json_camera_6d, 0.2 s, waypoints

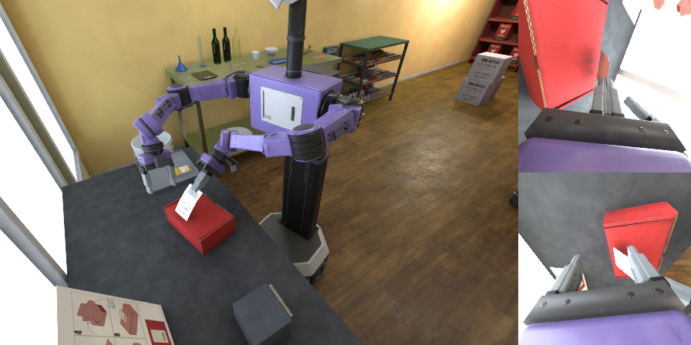R -345 47 908, 8 94 34, 70 -29 65, 76. L -225 56 917, -55 83 -12, -41 -39 -83, 0. Base. Camera 763, -2 -80 -61
{"right": {"position": [-0.345, 0.047, 0.908], "rotation": [-0.707, -0.186, 0.682, 0.703, -0.293, 0.648], "gripper": 0.076}, "left": {"position": [-0.225, 0.056, 0.917], "rotation": [0.728, 0.407, -0.552, -0.410, -0.387, -0.826], "gripper": 0.000}, "base": [0.000, 0.000, 0.000]}

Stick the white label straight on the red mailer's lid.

{"right": {"position": [-0.285, 0.122, 0.904], "rotation": [-0.727, -0.378, 0.573, 0.667, -0.191, 0.720], "gripper": 0.012}, "left": {"position": [-0.213, 0.072, 0.944], "rotation": [0.728, 0.408, -0.552, -0.410, -0.387, -0.826], "gripper": 0.000}, "base": [0.000, 0.000, -0.001]}
